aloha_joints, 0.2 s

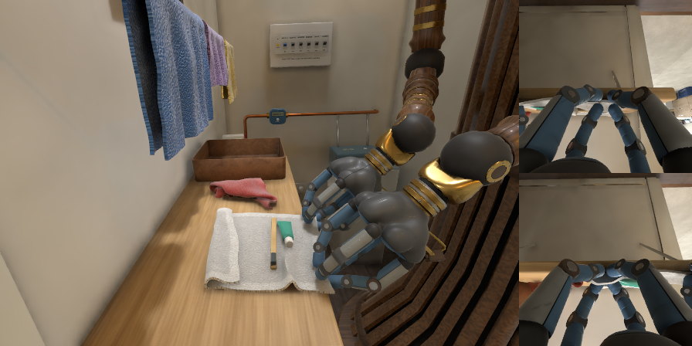R joints -37 -10 -23 87 -49 -60 33, 429 93 872, 71 1 -70, 50 70 51, 11, tips 0 -16 177, 16 0 176, 0 15 176, -14 0 176. L joints 6 -35 1 104 11 -25 -59, 428 264 872, 71 0 -71, -50 71 -50, 17, tips 0 18 179, 20 0 179, 0 -19 179, -21 0 179. Torso joints 668. Base. Camera 534 632 1202, 3 -93 -36, -100 -2 -3
[0.098, -0.611, 0.014, 1.824, 0.186, -0.434, -1.023, 0.09, 0.000, 0.018, 0.179, 0.020, 0.000, 0.179, 0.000, -0.019, 0.179, -0.021, 0.000, 0.179, -0.638, -0.182, -0.406, 1.527, -0.859, -1.051, 0.567, 0.06, 0.000, -0.016, 0.177, 0.016, 0.000, 0.176, 0.000, 0.015, 0.176, -0.014, 0.000, 0.176, 0.668, 0.000, 0.000, 0.000]

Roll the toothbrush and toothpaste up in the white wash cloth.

[0.098, -0.613, 0.013, 1.824, 0.185, -0.431, -1.023, 0.04, 0.000, 0.013, 0.179, 0.015, 0.000, 0.179, 0.000, -0.013, 0.179, -0.015, 0.000, 0.179, -0.638, -0.184, -0.406, 1.528, -0.860, -1.052, 0.568, 0.00, 0.000, -0.008, 0.172, 0.004, 0.000, 0.169, 0.000, 0.003, 0.169, -0.001, 0.000, 0.169, 0.668, 0.000, 0.000, 0.000]
